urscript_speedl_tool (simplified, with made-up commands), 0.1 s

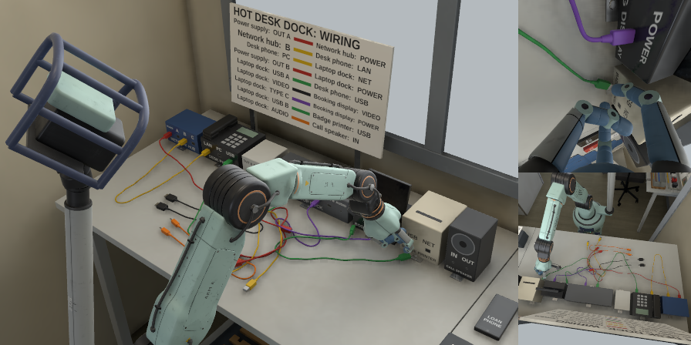R 271 1132 1241, 46 88 12, 85 -47 22, 30, tips 0 28 102, 18 10 147, -18 11 146. Base. Camera 1179, -4 58 81, 100 7 0

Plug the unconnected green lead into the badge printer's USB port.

speedl(in_tool([0.000, -0.011, 0.022, 0.00, 0.00, 0.00]), a=5)
rq_move(201)
set_thumb([0.000, 0.000, 0.000])
set_index([0.000, 0.000, 0.000])
set_middle([0.000, 0.000, 0.000])
set_base([0.000, 0.000, 0.00])
